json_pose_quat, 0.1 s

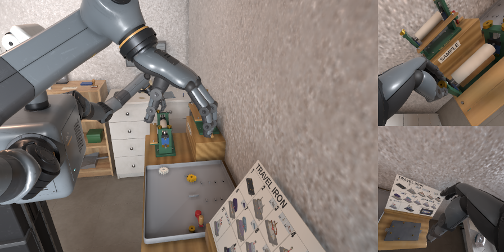R 412 -331 590, 0 0 -100, 91 -42 0, 96, tips 17 -13 122, 29 106 123, 6 107 125, -18 107 121. L 464 688 197, -1 0 -100, -97 23 1, 16, tips 17 -29 123, 25 -61 125, 6 -61 124, -13 -41 58. Base. Camera 340 -729 775, 20 88 -44, 98 -22 1
{"right": {"position": [0.412, -0.331, 0.590], "rotation": [0.002, -0.844, -0.537, 0.000], "gripper": 0.096, "thumb": [0.017, -0.013, 0.122], "index": [0.029, 0.106, 0.123], "middle": [0.006, 0.107, 0.125], "ring": [-0.018, 0.107, 0.121]}, "left": {"position": [0.464, 0.688, 0.197], "rotation": [0.004, 0.621, -0.784, -0.002], "gripper": 0.016, "thumb": [0.017, -0.029, 0.123], "index": [0.025, -0.061, 0.125], "middle": [0.006, -0.061, 0.124], "ring": [-0.013, -0.041, 0.058]}, "base": [0.000, 0.000, 0.000]}

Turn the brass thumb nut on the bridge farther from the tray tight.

{"left": {"position": [0.464, 0.689, 0.198], "rotation": [0.004, 0.468, -0.884, -0.003], "gripper": 0.002, "thumb": [0.018, -0.033, 0.122], "index": [0.025, -0.058, 0.124], "middle": [0.006, -0.059, 0.123], "ring": [-0.013, -0.042, 0.057]}}
